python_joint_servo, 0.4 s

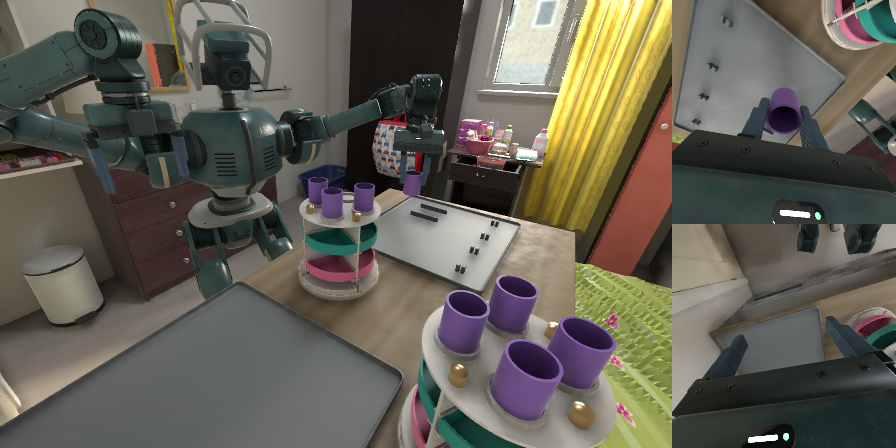R joints 134 56 -99 105 -58 110 38, 370 -261 1068, 0 0 -100, -26 96 0, 110. L joints 124 49 -109 86 -69 99 -19, 486 297 995, 1 0 -100, -81 -58 -1, 41. Torso joints 258. Base. Camera 970 -287 1240, -72 52 -46, 57 82 2
right.servo_j([2.342, 0.973, -1.726, 1.837, -1.014, 1.917, 0.662])
right.gripper.move(0.110)
left.servo_j([2.163, 0.860, -1.897, 1.509, -1.208, 1.725, -0.332])
left.gripper.move(0.041)
torso.move(0.258)
base.move(0.000, 0.000, 0.000)

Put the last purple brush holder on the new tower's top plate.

right.servo_j([2.342, 0.974, -1.726, 1.838, -1.015, 1.916, 0.661])
left.servo_j([2.207, 0.668, -1.837, 1.518, -1.089, 1.735, -0.124])
left.gripper.move(0.035)
